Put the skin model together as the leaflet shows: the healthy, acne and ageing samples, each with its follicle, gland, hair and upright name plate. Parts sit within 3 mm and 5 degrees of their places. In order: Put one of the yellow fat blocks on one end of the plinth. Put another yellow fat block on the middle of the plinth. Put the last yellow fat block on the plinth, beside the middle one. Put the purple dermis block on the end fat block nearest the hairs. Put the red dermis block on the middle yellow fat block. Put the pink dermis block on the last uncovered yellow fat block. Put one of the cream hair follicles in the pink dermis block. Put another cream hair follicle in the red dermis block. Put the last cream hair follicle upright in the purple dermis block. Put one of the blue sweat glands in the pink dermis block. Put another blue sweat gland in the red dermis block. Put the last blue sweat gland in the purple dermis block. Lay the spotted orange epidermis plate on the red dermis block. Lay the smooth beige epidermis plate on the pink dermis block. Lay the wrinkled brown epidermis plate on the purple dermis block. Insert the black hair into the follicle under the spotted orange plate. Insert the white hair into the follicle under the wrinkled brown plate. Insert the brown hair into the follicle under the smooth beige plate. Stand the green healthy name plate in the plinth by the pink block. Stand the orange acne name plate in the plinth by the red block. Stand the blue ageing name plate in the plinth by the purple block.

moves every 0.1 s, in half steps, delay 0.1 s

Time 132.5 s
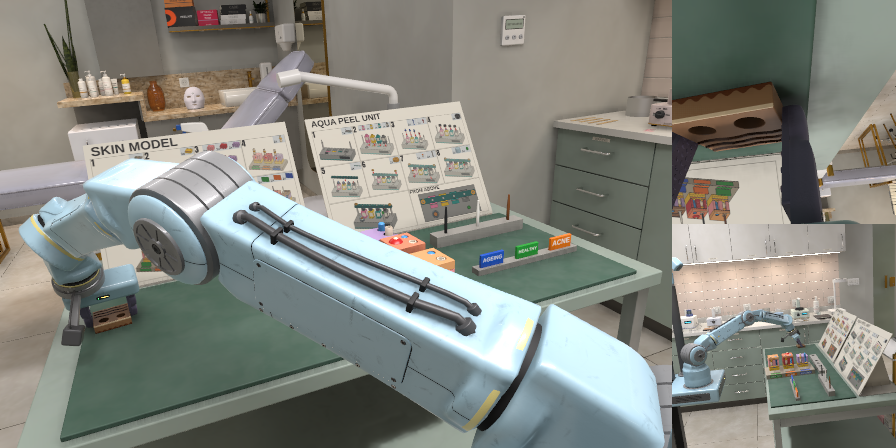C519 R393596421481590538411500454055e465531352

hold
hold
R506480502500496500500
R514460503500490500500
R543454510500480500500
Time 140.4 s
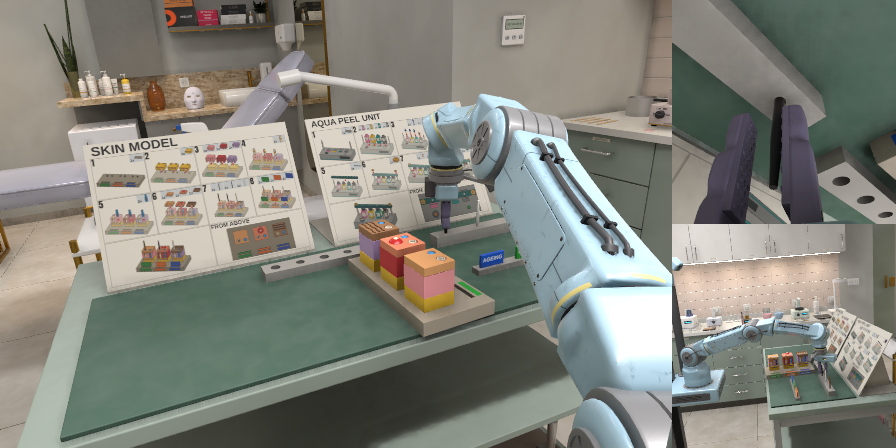C519 R553588482500600501484501401017e555531400

hold
hold
hold
hold
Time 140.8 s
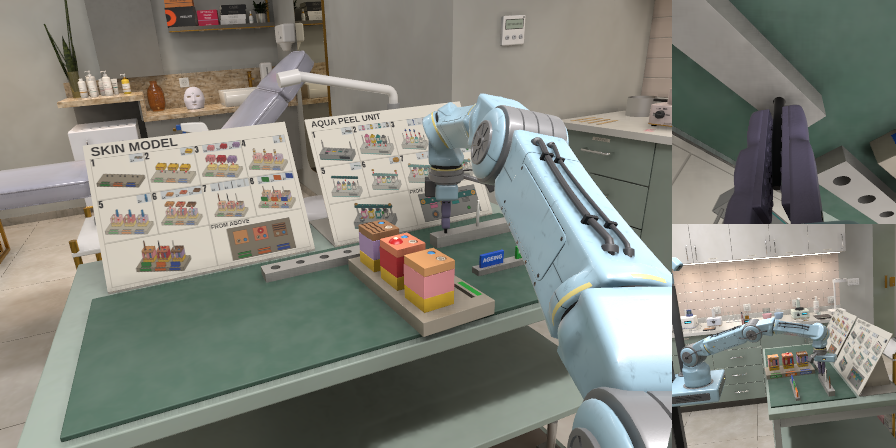C519 R553588482500600501483501401005e555531400

hold
hold
hold
R500480500
R500458500
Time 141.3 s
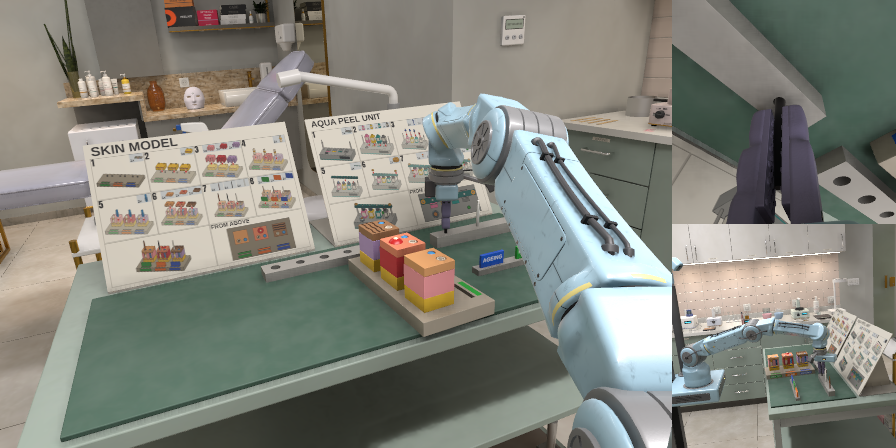C519 R553588482500600500483500401005e555530400

R498434498
R496426492
R489440478500504498500
R482466463500506498500
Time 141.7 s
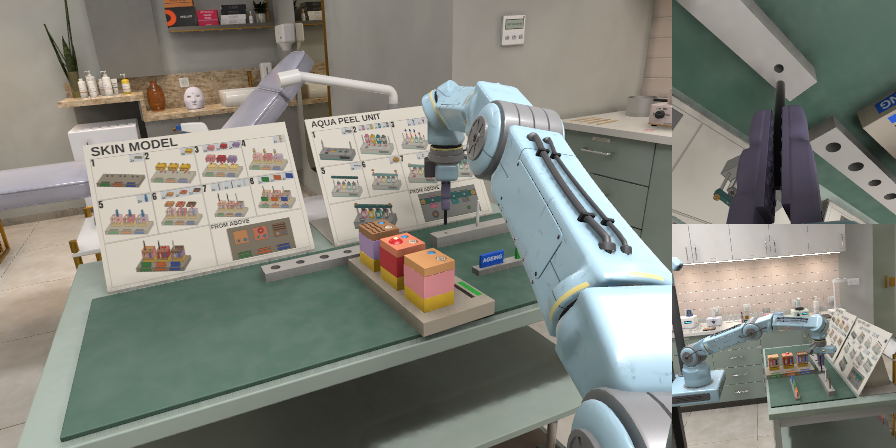C519 R552574481500600501482501402005e553524398

R480478457500506500500
R478478453
R471480441500506500500
R462480426500510500500
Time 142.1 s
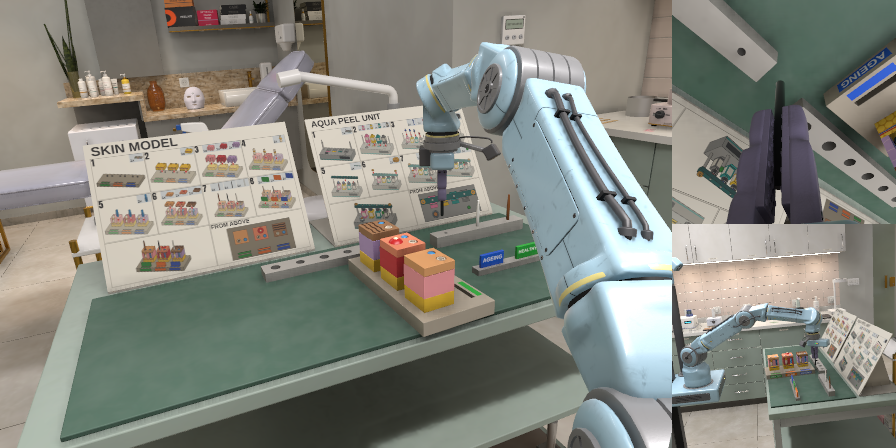C519 R547569471501600501479501402005e554507388

R458478414500510502500
R456478410498510502500e499422432
R454478406498510500500e493430430
R451476404498510500500e487434429
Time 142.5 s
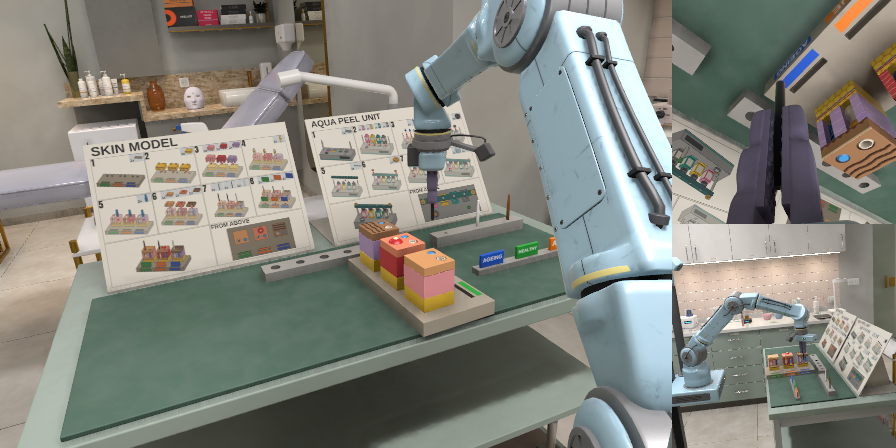C519 R538564453500600501471501404005e553489373

R454480410498510500500e485444433
R462486422500510500500
R469498439500508500500
R478508457
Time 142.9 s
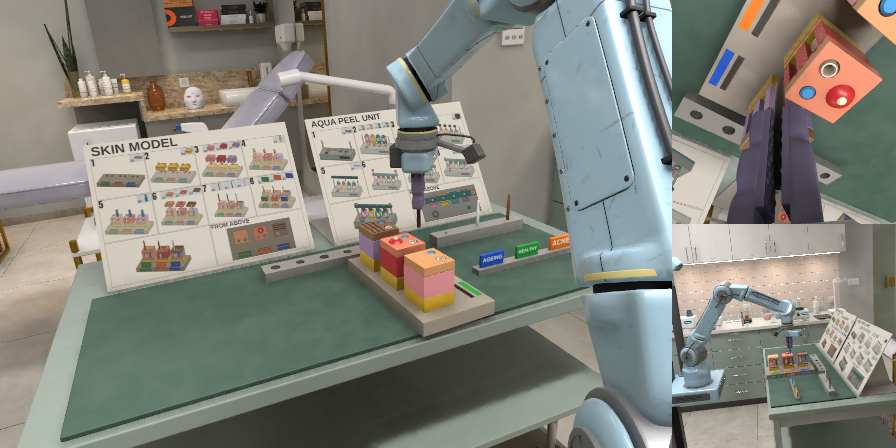C519 R528560434500600501464501407005e550479360

R489512478
R498506492498500500500
hold
hold
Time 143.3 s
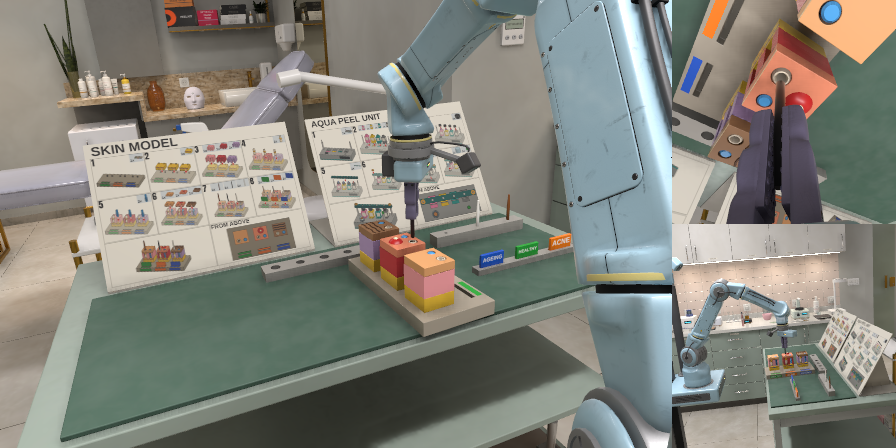C519 R526562430500600500463500407005e550478359

hold
R500504500
R500506500500502502500
R500508500
R500510500
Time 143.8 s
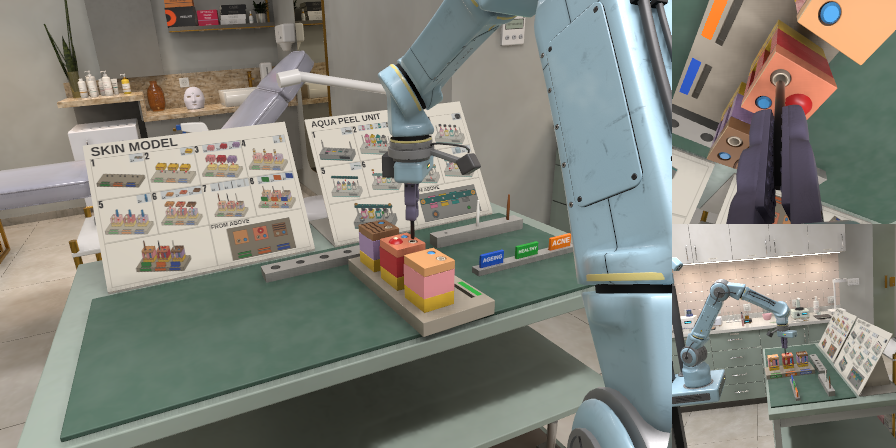C519 R526563430499600500462500407005e550478359

R500510500
R500510500
R500510500
R500510500
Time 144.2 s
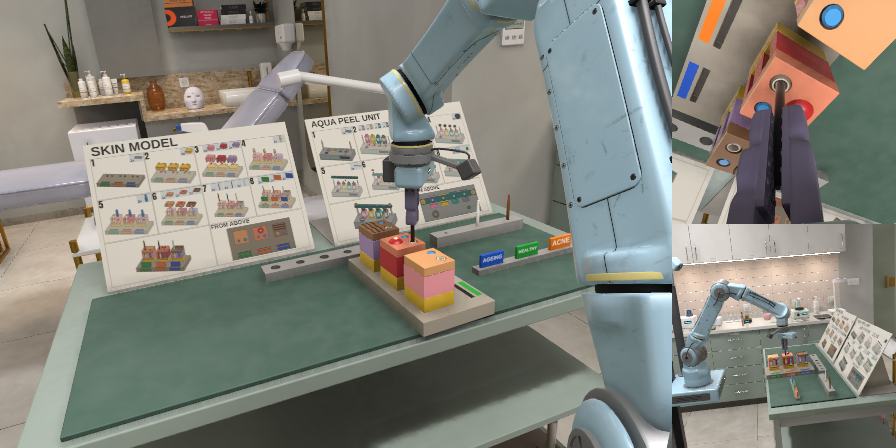C519 R526565430499600500462500407005e550479360

R500508502
R500508502500500500509
R500510500
R500510500
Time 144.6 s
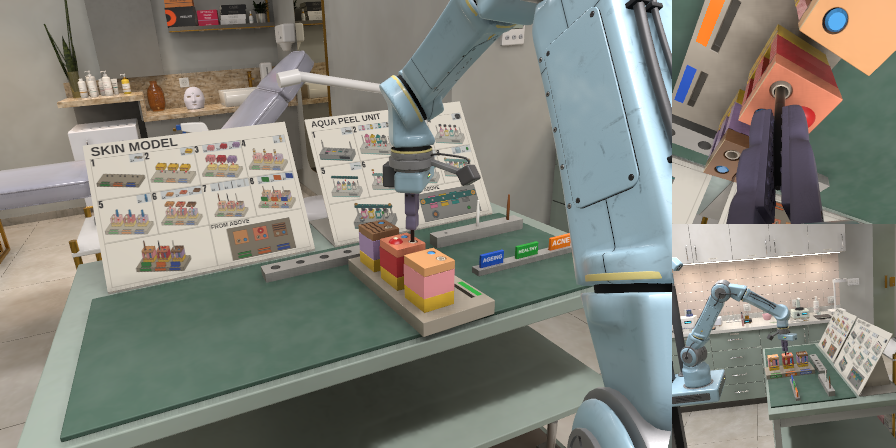C519 R526567430499600500462500407005e550479361

R500510500
R500508500
hold
R500502500
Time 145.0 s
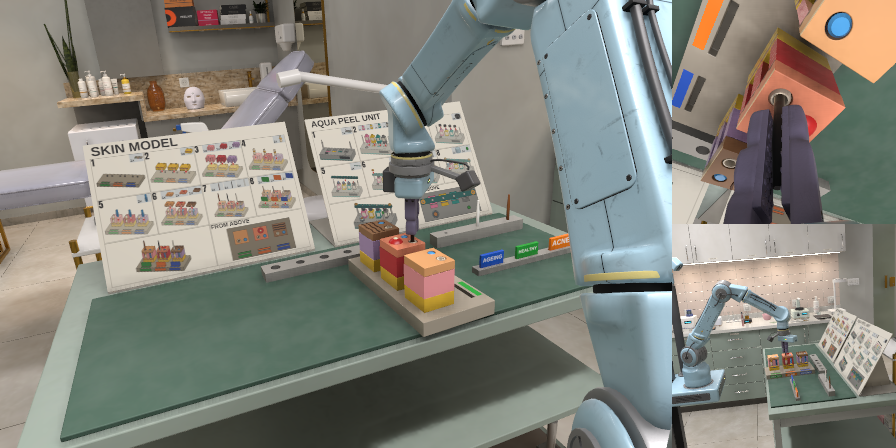C519 R526569430499600500462500407006e550480362

hold
hold
R500500500500500500511
hold
hold
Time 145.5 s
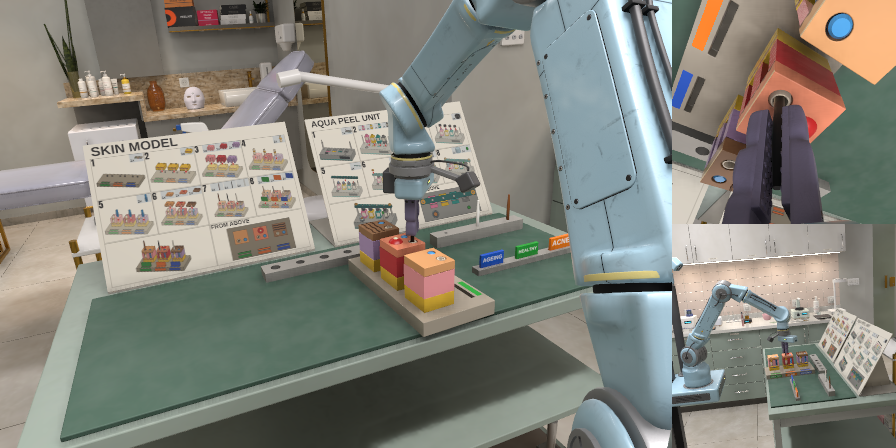C519 R526569430499600500462500407015e550480362

hold
R500500498
R500498496
R498492496
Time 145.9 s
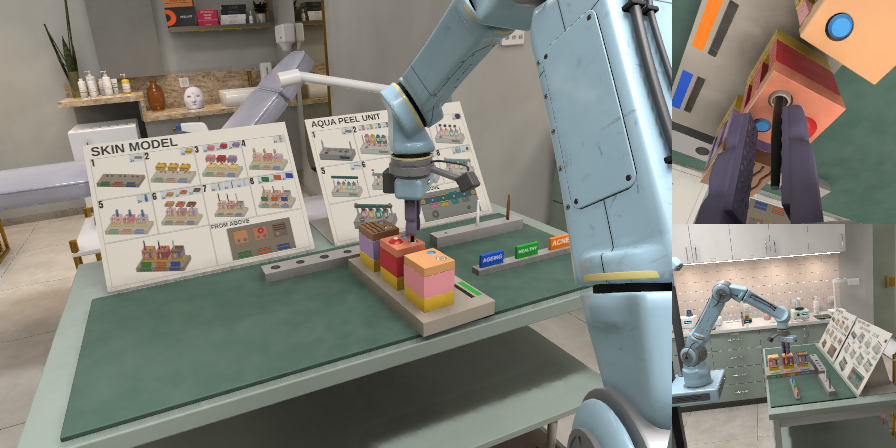C519 R526569430499600500462500407017e550480361

R498474498
R500452500
R500428498
R506418506500502500500
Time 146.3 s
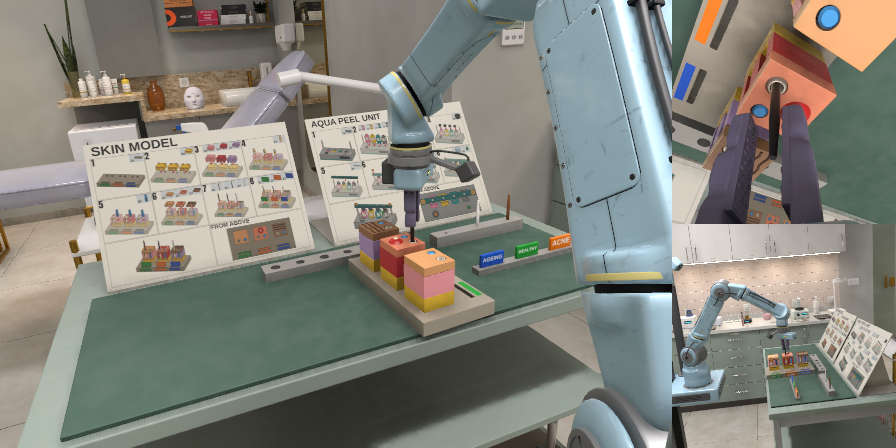C519 R526562430499600500462500407017e550477357

R532442533502510504500
R561480561504520508500
R578514576504526510500
R578528576504526508500
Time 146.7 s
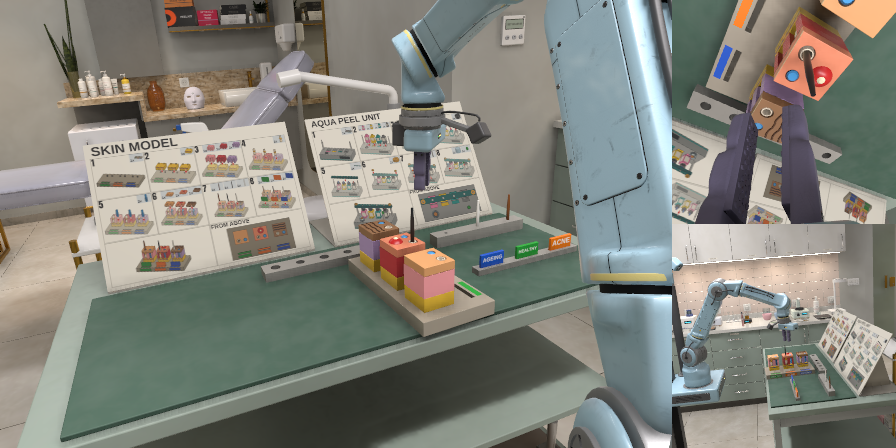C519 R535552438496600503453500412017e554480361

R578534576504524508500
R578536576506524508500
R582536578506526508500
R580534578506526508500
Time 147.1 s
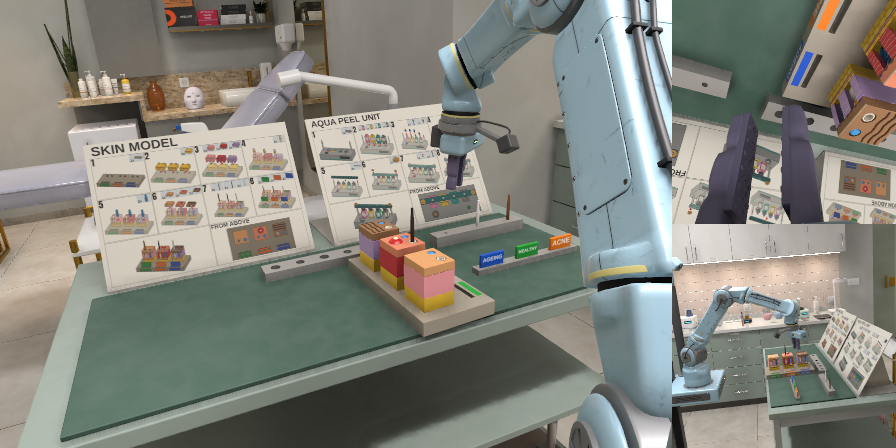C519 R552559455491599507437500422017e562490373

R580534578508526508500
R576534575508524506500
R571536571508522506500
R559538561508520506500
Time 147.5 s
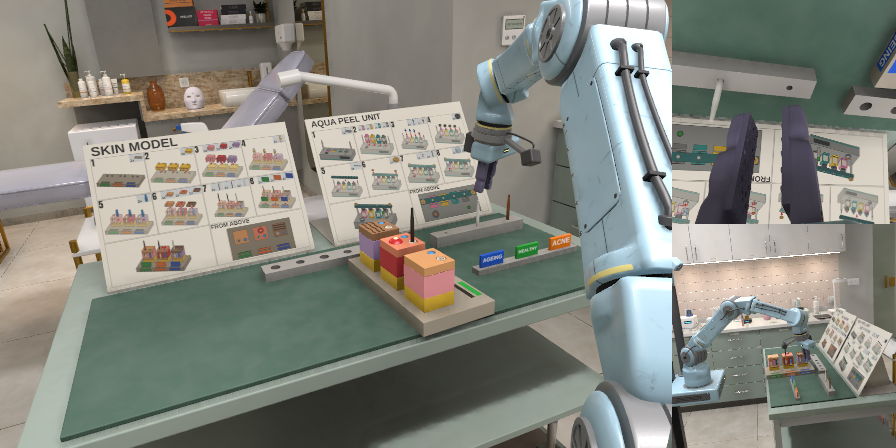C519 R569567471488598514424500435017e569505385

R542534540506514502500
R525528523502508500500
R508516510
hold
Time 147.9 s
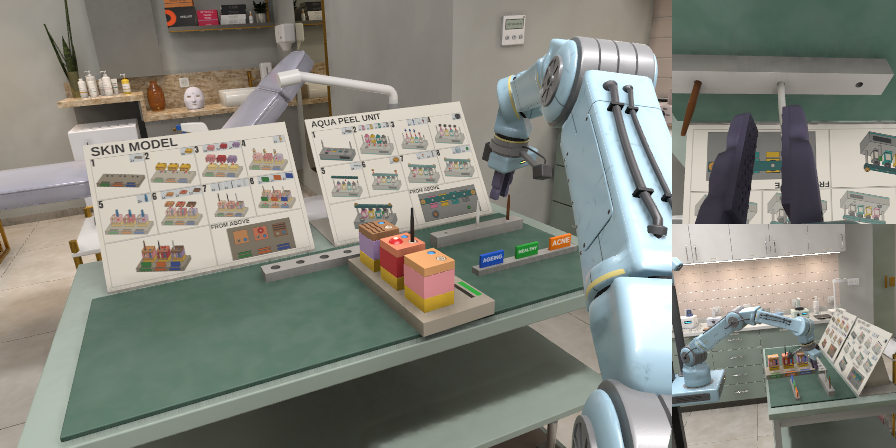C519 R577573479488598518418500442017e572513389

hold
hold
R489502515
R477502531
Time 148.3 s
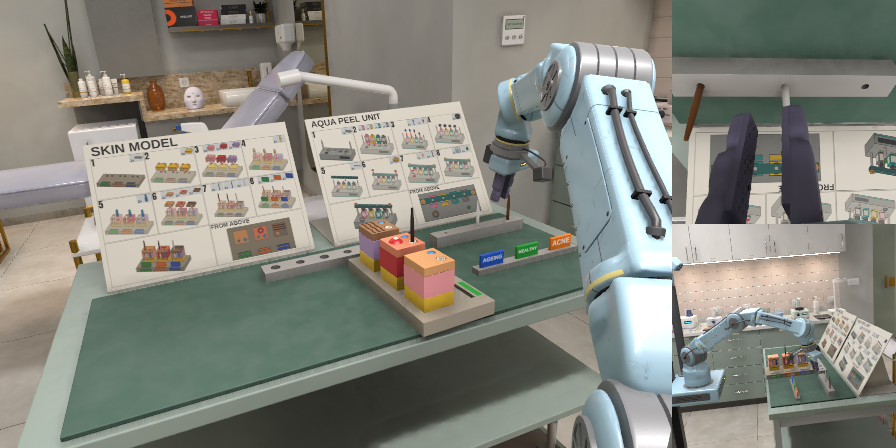C519 R577573480488598518418501442017e571514390

R472506541
R472510539502500500500
R477522531
R485536521
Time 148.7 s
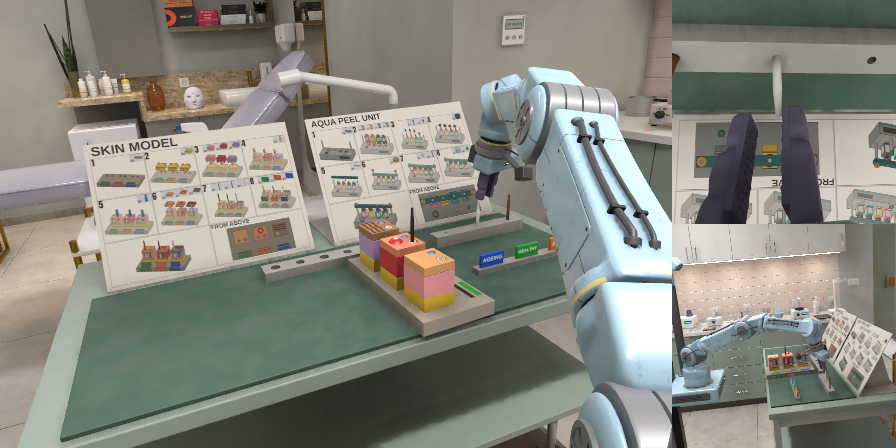C519 R571576488488597519419501442017e566526397

R494546510
R498548504
R502536500
R504526502
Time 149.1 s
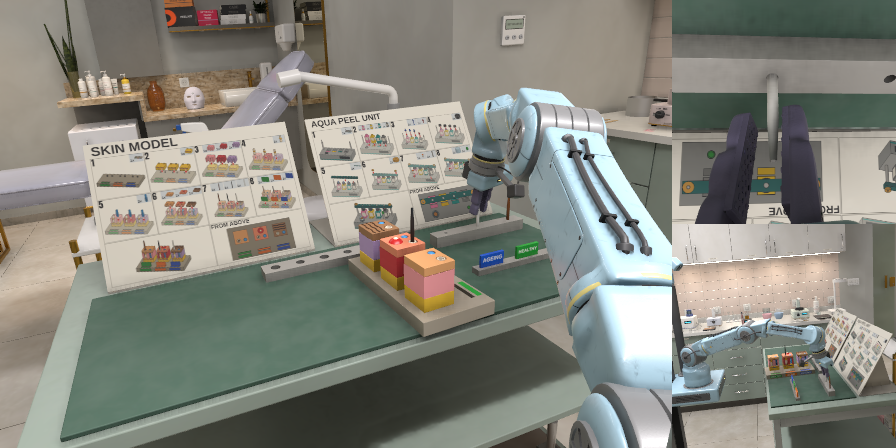C519 R570586489488597519419501442017e567530399

R502514502
hold
hold
R502500500500498500483
hold
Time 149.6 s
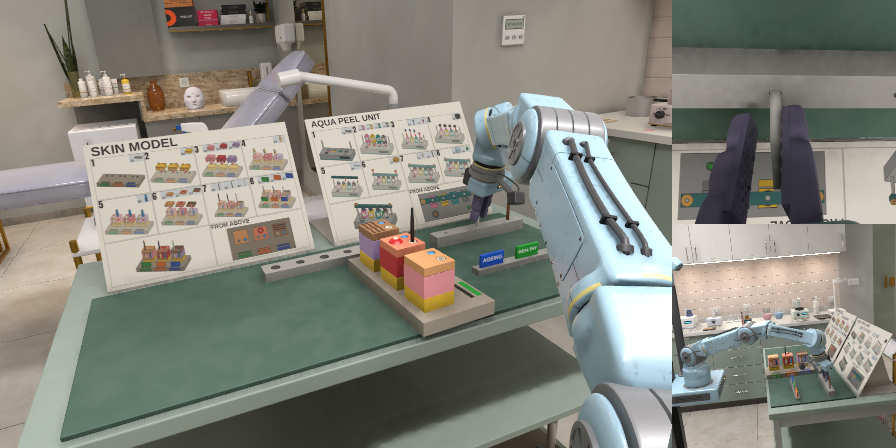C519 R570587490488597519419501442017e567531399

R500500500
hold
hold
hold
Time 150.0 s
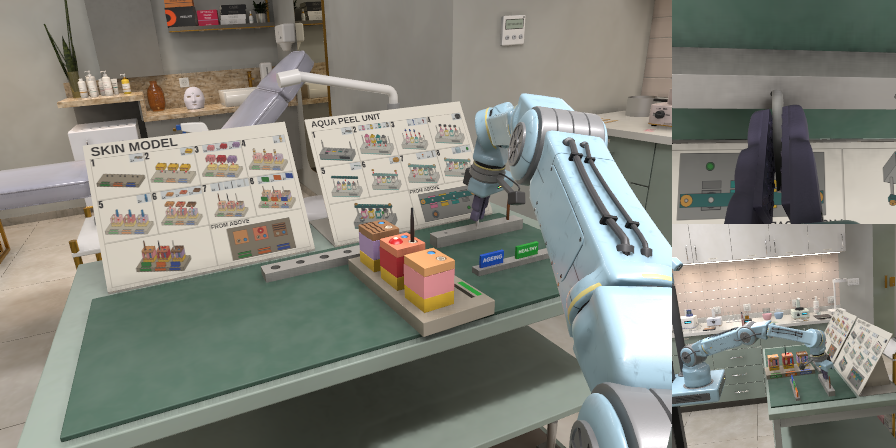C519 R571587490488597519419501441005e567531399

hold
hold
R500476500
R498452500
R496426496
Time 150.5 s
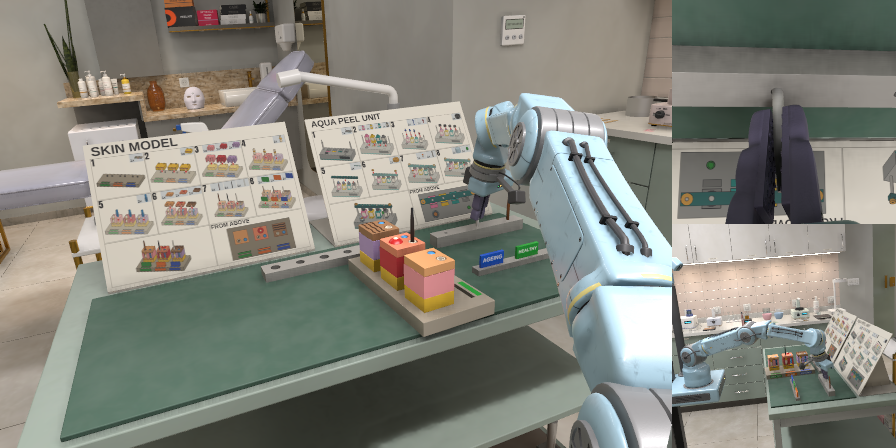C519 R571584490488597519419501442005e566531399

R490416492
R477434483
R465468474
R460484468
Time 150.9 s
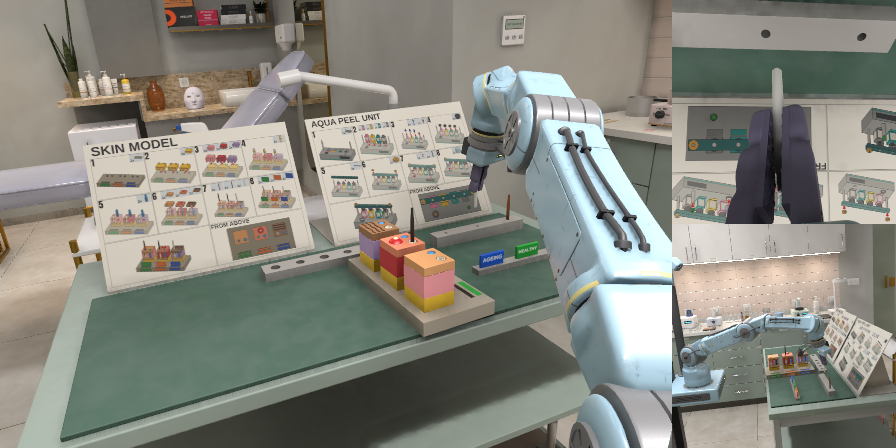C519 R567569487488597519419501441005e564521395

R460484468
R448482458500498500500
R429482445e484422451
R417482434500498500500
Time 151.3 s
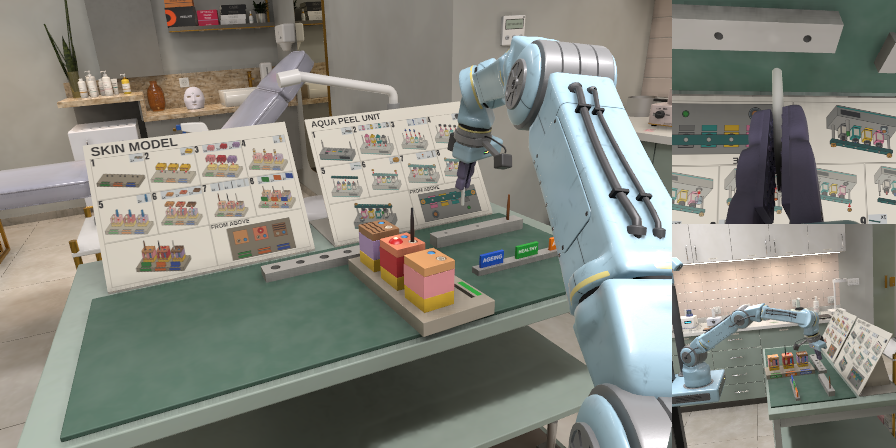C519 R556566479487597519419501441005e561505386

R413482430500496500500
R407480428
R406480426498498500500
R411484430498498500500
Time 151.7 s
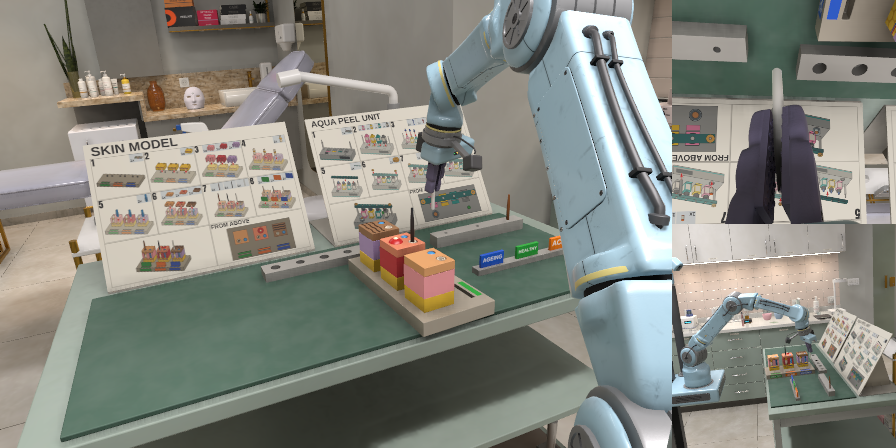C519 R537562464487597519420501439005e553490374

R419488436
R431496447500498500500
R452508464
R473514479
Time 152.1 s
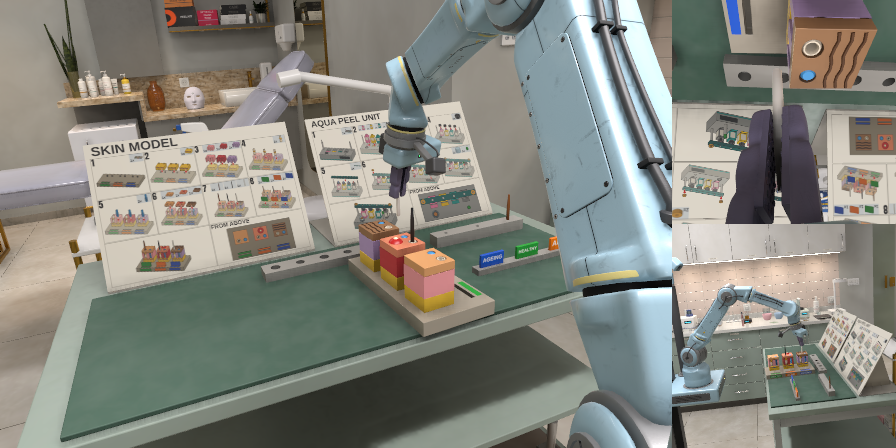C519 R520560451487597519421501438005e547483367

hold
R498500498
hold
hold
R500502500
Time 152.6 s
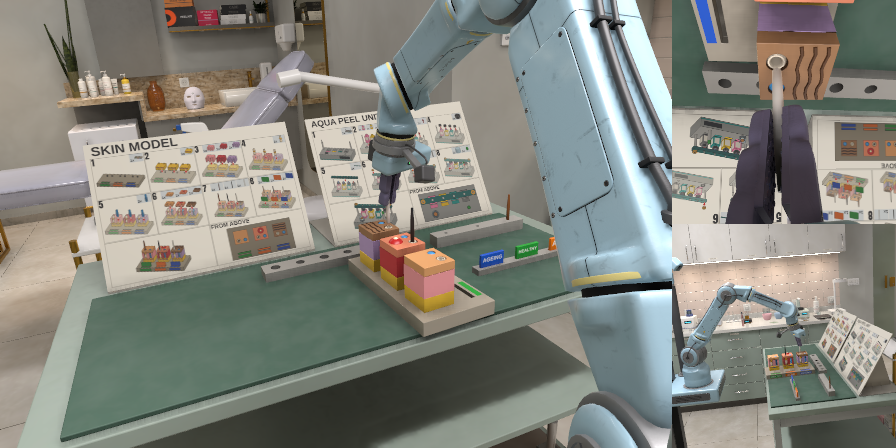C519 R518562449487597519421501438005e546483366

R500504500
R502506500498500502500
R502508500
R500510500
